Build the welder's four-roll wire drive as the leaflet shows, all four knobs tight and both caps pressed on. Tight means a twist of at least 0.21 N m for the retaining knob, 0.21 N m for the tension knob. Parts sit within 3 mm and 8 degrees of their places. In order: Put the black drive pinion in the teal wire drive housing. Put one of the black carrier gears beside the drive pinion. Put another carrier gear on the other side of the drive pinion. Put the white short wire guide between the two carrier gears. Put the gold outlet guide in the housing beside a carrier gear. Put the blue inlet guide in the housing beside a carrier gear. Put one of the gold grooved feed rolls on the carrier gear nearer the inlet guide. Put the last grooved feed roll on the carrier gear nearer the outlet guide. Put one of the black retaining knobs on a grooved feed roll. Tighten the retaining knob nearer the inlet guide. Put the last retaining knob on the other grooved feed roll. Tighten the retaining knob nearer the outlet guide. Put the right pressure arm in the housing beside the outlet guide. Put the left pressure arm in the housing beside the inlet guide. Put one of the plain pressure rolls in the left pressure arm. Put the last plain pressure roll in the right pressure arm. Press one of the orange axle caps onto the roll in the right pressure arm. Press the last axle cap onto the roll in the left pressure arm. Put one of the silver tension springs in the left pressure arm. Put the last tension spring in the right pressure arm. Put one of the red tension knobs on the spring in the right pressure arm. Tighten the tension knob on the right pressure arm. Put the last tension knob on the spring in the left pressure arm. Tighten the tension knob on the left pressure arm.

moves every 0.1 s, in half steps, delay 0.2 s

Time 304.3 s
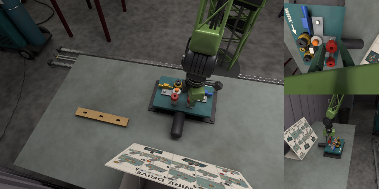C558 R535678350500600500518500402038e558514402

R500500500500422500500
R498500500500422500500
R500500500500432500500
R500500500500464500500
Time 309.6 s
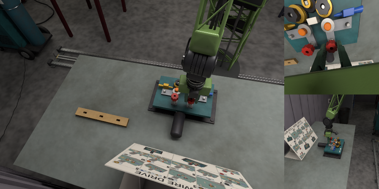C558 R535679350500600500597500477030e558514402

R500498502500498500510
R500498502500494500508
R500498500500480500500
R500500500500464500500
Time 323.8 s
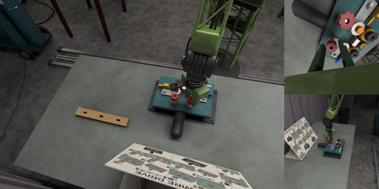C558 R535678350500600500444500583038e558514402

R500500500500422500500
R500500500500420500500
R500500500500420500500
R500500500500420500500
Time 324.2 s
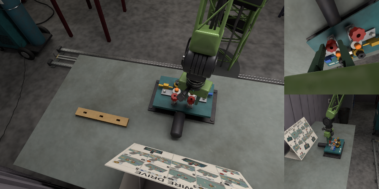C558 R535678350500600500406500535038e558514402

R500500500500422500500
R500500500500422500500
R500500500500420500500
R500500500500420500500
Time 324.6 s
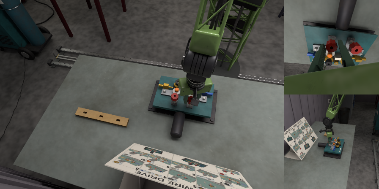C558 R535678350500600500403500474038e558514402

R500500500500420500500
R500500500500420500500
R500500500500422498500
R500500500500422498500
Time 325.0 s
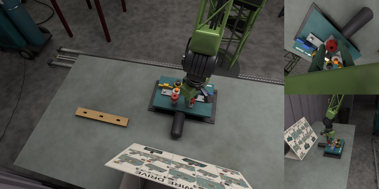C558 R535678350500600500437500423038e558514402

R500500500500442500500
R500500500500474500500
hold
hold
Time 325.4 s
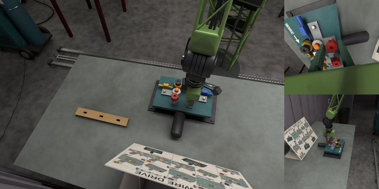C558 R535678350500600500481500402038e558514402

R500500500500502500481
hold
R500500500500504502500
R500500500500512502500
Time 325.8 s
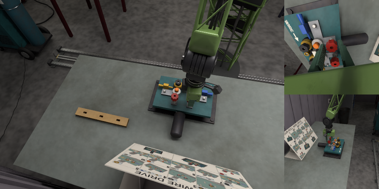C558 R535678350500600500481500402032e558514402

R502500500500522500500
R502500500500546500500
R500500500500568500500
R500500500500578500500
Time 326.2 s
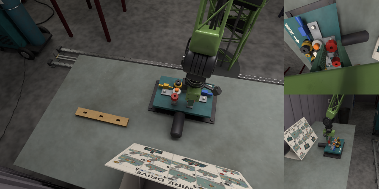C558 R535678350500600500467500406031e558514402

R500500500500580500500
R500500500500580500500
R500500500500580500500
R500500500500580500500
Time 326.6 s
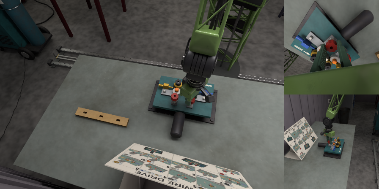C558 R535678350500600500420500440031e558515402

R500500500500580500500
R500500500500578502500
R500500500500578502500
R500500500500580500500
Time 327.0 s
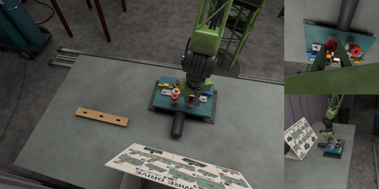C558 R535678350500600500400500498031e558514402

R500500500500580502500
R500500500500582502500
R500500500500582500500
R500500500500582500500
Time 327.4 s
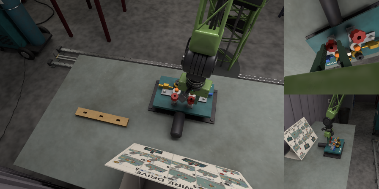C558 R535679350500600500417500555031e558514402

R500500500500582500500
R500500500500584500500
R498500500500586500500
R498500500500586500500
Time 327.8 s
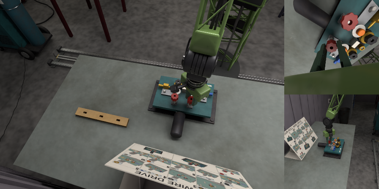C558 R535679350500600500463500593030e558514402

R500500500500584500500
R500500500500582500500
R502500500500582500500
R500500500500584500500
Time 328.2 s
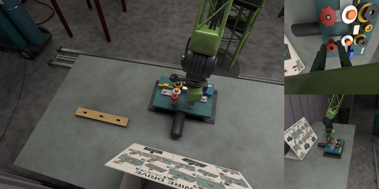C558 R535679350500600500525500597031e558514402

R500500500500584500500
R500500502500582500500
R500500502500584500500
R500500500500582500500
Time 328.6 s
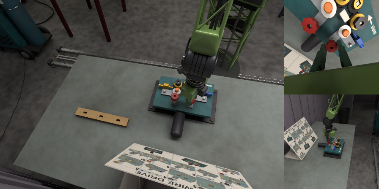C558 R535679350500600500577500564032e558514402

R500500500500558500500
R500500498500526500500
hold
hold
